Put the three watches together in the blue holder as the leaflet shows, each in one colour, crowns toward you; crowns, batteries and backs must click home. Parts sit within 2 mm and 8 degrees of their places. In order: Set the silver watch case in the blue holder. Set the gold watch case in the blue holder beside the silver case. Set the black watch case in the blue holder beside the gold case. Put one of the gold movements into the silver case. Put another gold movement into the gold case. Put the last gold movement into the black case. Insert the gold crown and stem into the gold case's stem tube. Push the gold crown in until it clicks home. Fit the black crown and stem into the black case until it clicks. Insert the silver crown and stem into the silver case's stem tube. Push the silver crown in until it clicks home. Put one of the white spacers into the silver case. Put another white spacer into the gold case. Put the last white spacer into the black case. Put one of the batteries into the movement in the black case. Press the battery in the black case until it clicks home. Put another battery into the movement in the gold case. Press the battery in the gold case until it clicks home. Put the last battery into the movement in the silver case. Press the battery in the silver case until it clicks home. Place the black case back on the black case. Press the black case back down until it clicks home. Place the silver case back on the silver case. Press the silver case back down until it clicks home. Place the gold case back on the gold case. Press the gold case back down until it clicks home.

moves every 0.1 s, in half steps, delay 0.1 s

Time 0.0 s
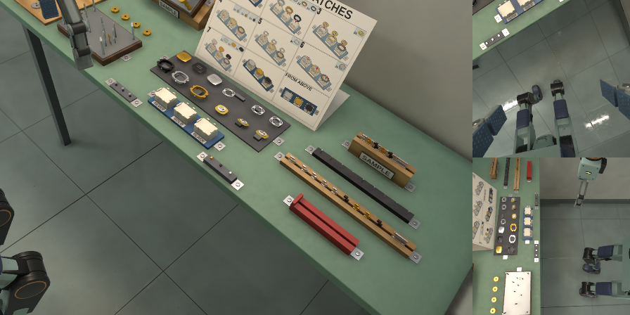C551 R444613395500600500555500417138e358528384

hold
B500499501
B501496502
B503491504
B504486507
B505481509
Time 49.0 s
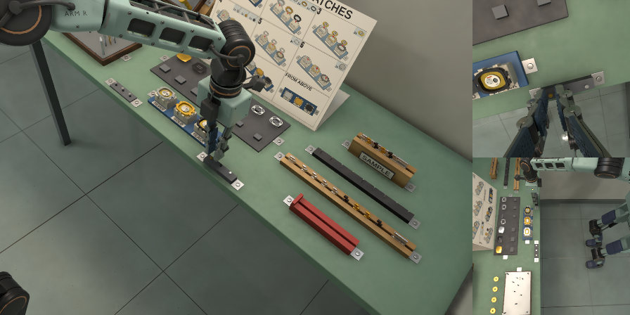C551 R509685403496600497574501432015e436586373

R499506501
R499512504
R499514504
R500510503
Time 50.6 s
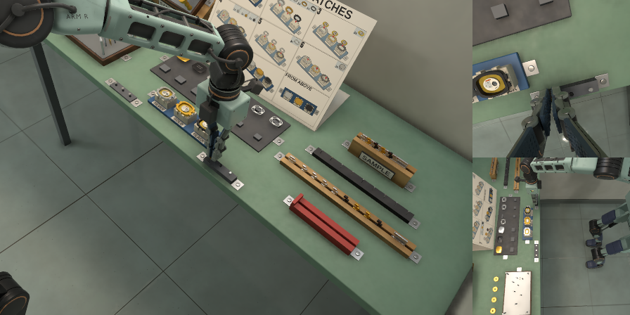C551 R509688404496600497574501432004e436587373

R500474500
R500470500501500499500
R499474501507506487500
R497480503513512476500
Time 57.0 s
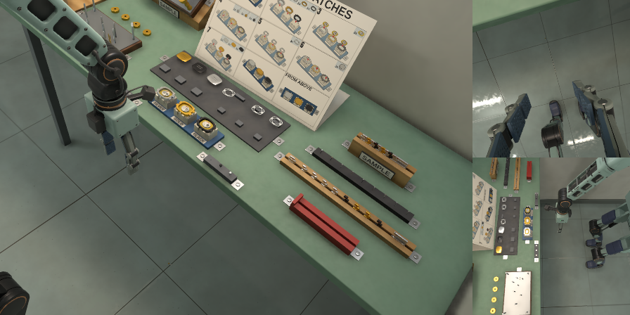C551 R455700402500600500574500433070e419559365

R483600489
R489600491
R492600494
R492602494
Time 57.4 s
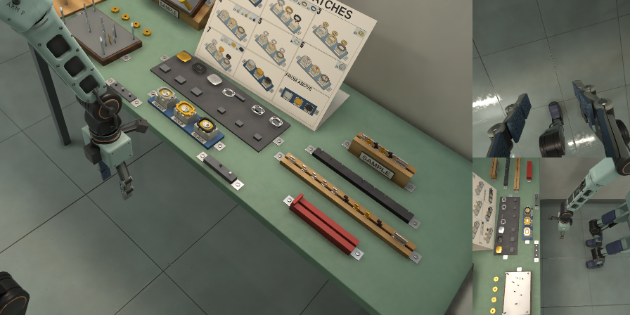C551 R451722400500600500574500432070e425573373

R493602496
R494600497
R494604497
R496604499
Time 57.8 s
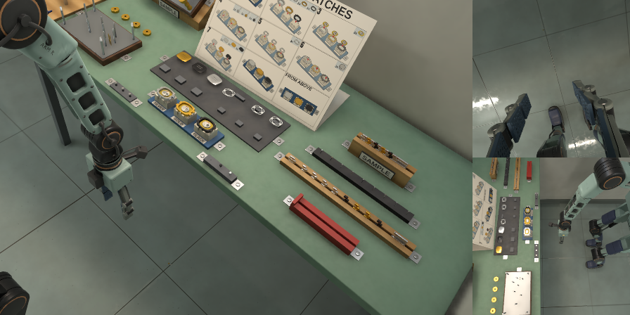C551 R449745399500600500574500432070e431591379

R499602499
R499600499
R499604499
R499604501
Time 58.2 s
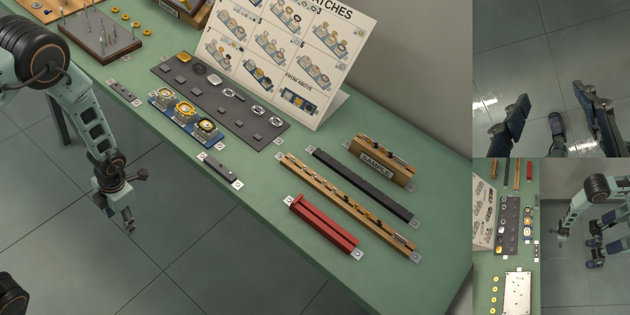C551 R449767398499600500574500432070e433613381

R499594501
R500578500
R500558500
R500540500
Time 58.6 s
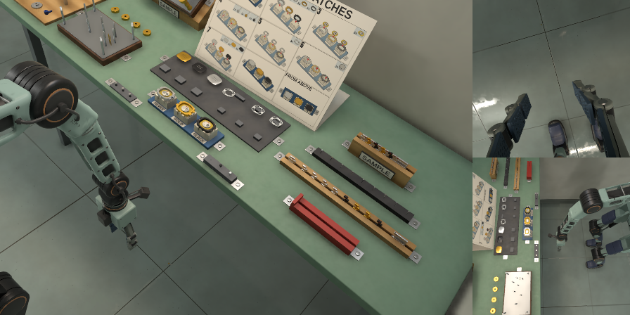C551 R448788399499600500573500432070e432634380

R500524500
hold
hold
hold
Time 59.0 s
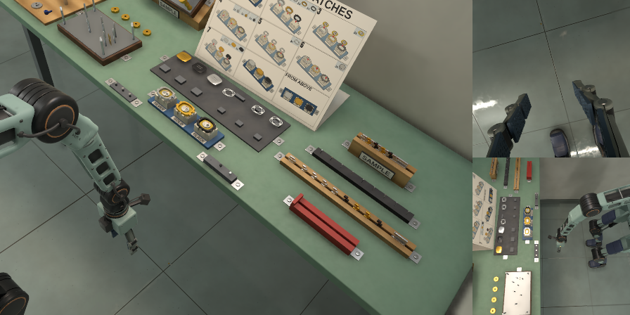C551 R448794399500600500573500432070e432640379

hold
R500502500
R500508500e497506503
R499514499e497514503
R499522499e499520501
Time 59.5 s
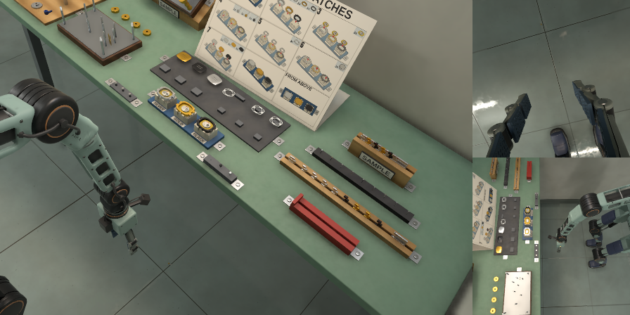C551 R448795399500600500574500432070e431641379

R501528501e500528500
R500538500e500536500
R500542500e500540500
R500548500e500546500
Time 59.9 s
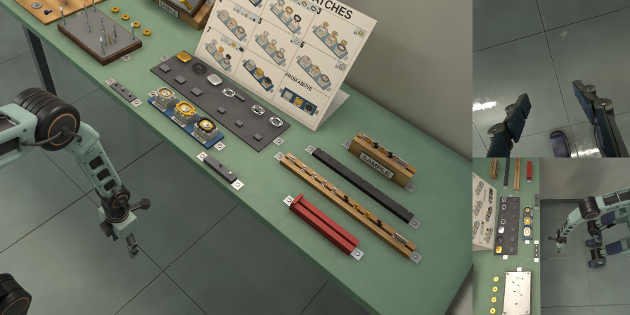C551 R448801399500600500574500432070e431647379

R500552500e499552499
R500556500e499556496
R500546500e500546497
R500540500e500538500
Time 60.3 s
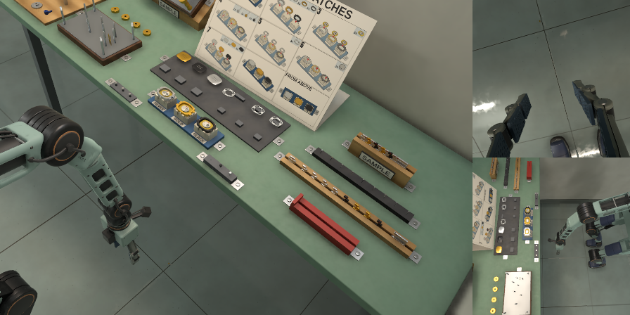C551 R448812399500600500574500432070e431658379

R500538500e501538501
R500546500e500546500
R501546501e500546500
R500546500e500546500
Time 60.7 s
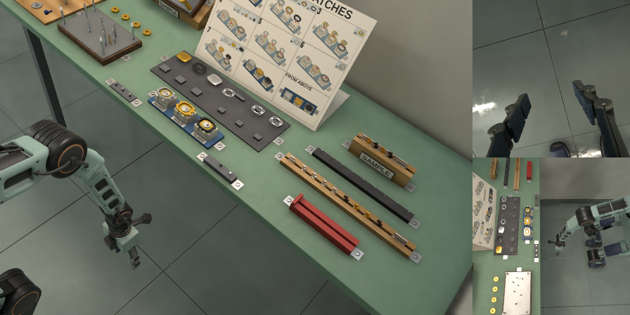C551 R448821399500600500574500432070e431667379

R500544500e500544500
R500540500e500540500
R499540499e500540500
R500538500e500538500
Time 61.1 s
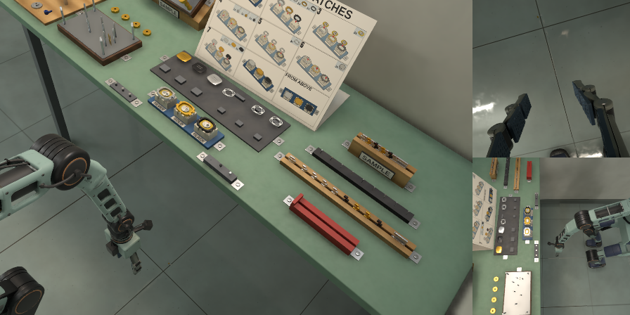C551 R448831399500600500573500432070e431677379

R500540500e500540500
R500540500e500540500
R500538500e500538500
R500536500e501534501
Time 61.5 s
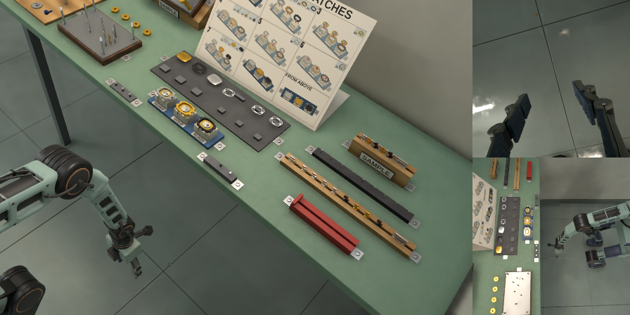C551 R448840399500600500573500432070e431688379

R500538500e501538501
R500544500e500542500
R500544500e500544500
R500544500e500544500
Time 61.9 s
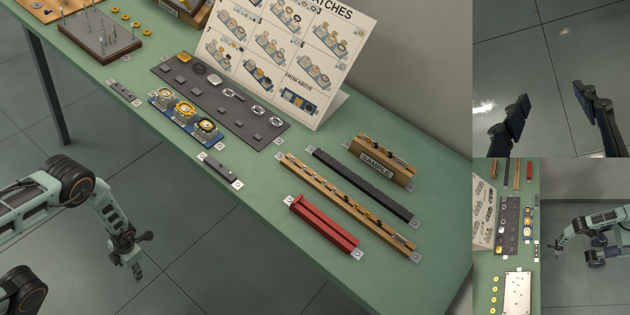C551 R448848399500600500573500432070e431694379

R500544500e500542500
R500544500e500544500
R500546500e500546500
R500546500e500546500
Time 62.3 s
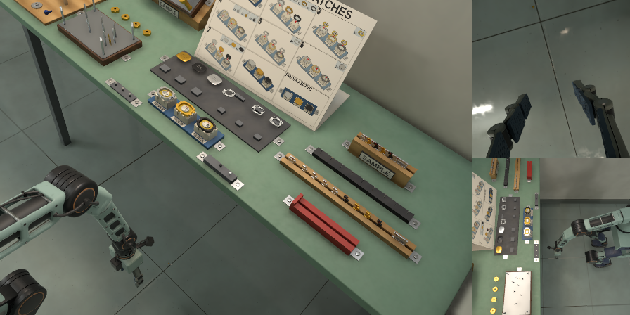C551 R448858399500600500573500432070e431704379

R500546500e500546500
R500544500e500544500
R500544500e500542500
R500544500e500542500
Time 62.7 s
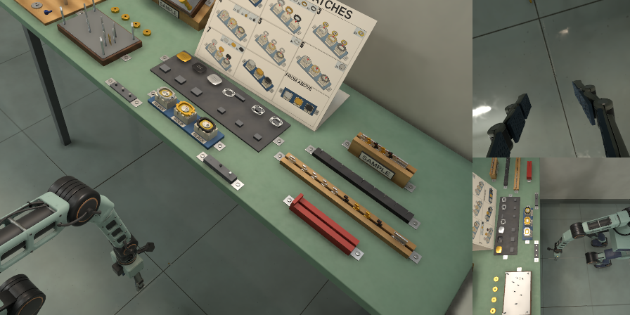C551 R448868399500600500573500432070e431714379

R500542500e501542501
R500536500e501534501
R500528500e501526501
R500522500e501520501
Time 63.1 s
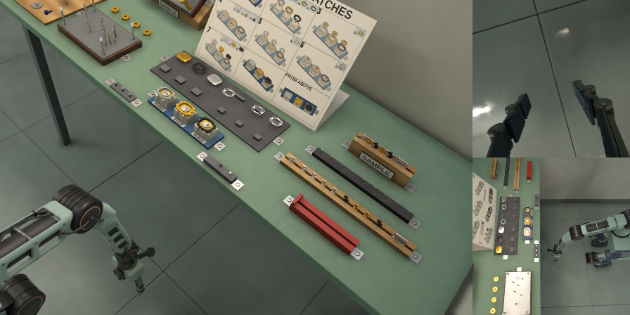C551 R448877399500600500574500432070e431724379

R500514500e500512500
Re500510500
R500502500
hold
